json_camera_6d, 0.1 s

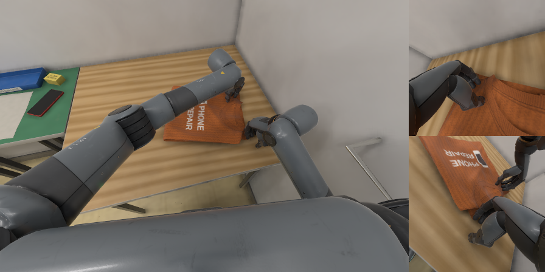R 193 16 619, 6 62 78, -42 -69 58, 35, tips 17 21 123, 26 72 125, 6 72 124, -15 72 121. L 122 -179 726, -5 60 80, -62 61 -49, 31, tips 17 -23 123, 26 -70 124, 6 -70 125, -15 -70 121. Base. Camera 564, 0 -50 -86
{"right": {"position": [0.193, 0.016, 0.619], "rotation": [-0.904, 0.367, -0.221, -0.424, -0.694, 0.582], "gripper": 0.035, "thumb": [0.017, 0.021, 0.123], "index": [0.026, 0.072, 0.125], "middle": [0.006, 0.072, 0.124], "ring": [-0.015, 0.072, 0.121]}, "left": {"position": [0.122, -0.179, 0.726], "rotation": [0.779, 0.527, -0.339, -0.624, 0.606, -0.493], "gripper": 0.031, "thumb": [0.017, -0.023, 0.123], "index": [0.026, -0.070, 0.124], "middle": [0.006, -0.070, 0.125], "ring": [-0.015, -0.070, 0.121]}, "base": [0.000, 0.000, 0.000]}

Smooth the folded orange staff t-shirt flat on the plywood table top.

{"right": {"position": [0.193, 0.017, 0.621], "rotation": [-0.904, 0.367, -0.220, -0.423, -0.691, 0.586], "gripper": 0.036, "thumb": [0.017, 0.020, 0.123], "index": [0.026, 0.075, 0.125], "middle": [0.006, 0.072, 0.124], "ring": [-0.015, 0.072, 0.121]}, "left": {"position": [0.122, -0.179, 0.728], "rotation": [0.779, 0.527, -0.340, -0.625, 0.605, -0.494], "gripper": 0.030, "thumb": [0.017, -0.023, 0.123], "index": [0.026, -0.070, 0.125], "middle": [0.006, -0.071, 0.124], "ring": [-0.014, -0.070, 0.120]}, "base": [0.000, 0.000, 0.000]}
